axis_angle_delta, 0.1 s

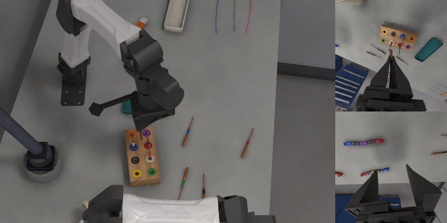R 399 -296 127, -3 1 -100, 0 100 1, 75. L 262 15 187, 12 -11 -99, -12 98 -13, 6. Camera 301 -699 1375, 2 54 -84, 100 -2 2

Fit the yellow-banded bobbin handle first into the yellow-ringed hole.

left position: -1.0 -3.7 -0.8; rotation: -0.53 0.69 -0.50 0.8; gripper: 0.0
